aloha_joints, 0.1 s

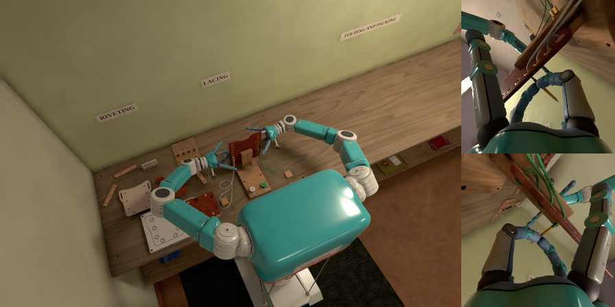R joints 51 39 -55 71 -30 53 87, 522 -62 146, -1 99 -14, 1 14 99, 0, tips 0 -6 111, 90 0 113, 0 7 112, -90 0 114. L joints 70 51 -94 80 16 48 57, 499 85 146, 0 -99 -15, -1 15 -99, 0, tips 0 6 111, 91 0 113, 0 -6 111, -92 0 112. Torso joints 521. Base. Camera -244 330 1379, 51 -17 -84, -40 -92 -5
[1.222, 0.882, -1.642, 1.392, 0.272, 0.836, 0.991, 0.00, 0.000, 0.006, 0.111, 0.091, 0.000, 0.113, 0.000, -0.006, 0.111, -0.092, 0.000, 0.112, 0.896, 0.680, -0.969, 1.239, -0.524, 0.933, 1.512, 0.00, 0.000, -0.006, 0.111, 0.090, 0.000, 0.113, 0.000, 0.007, 0.112, -0.090, 0.000, 0.114, 0.521, 0.000, 0.000, 0.000]

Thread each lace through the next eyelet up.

[1.222, 0.882, -1.642, 1.393, 0.272, 0.836, 0.991, 0.00, 0.000, 0.005, 0.110, 0.093, 0.000, 0.111, 0.000, -0.004, 0.109, -0.092, 0.000, 0.112, 0.915, 0.660, -0.964, 1.175, -0.517, 0.959, 1.502, 0.00, 0.000, -0.004, 0.110, 0.090, 0.000, 0.113, 0.000, 0.004, 0.110, -0.090, 0.000, 0.114, 0.521, 0.000, 0.000, 0.000]
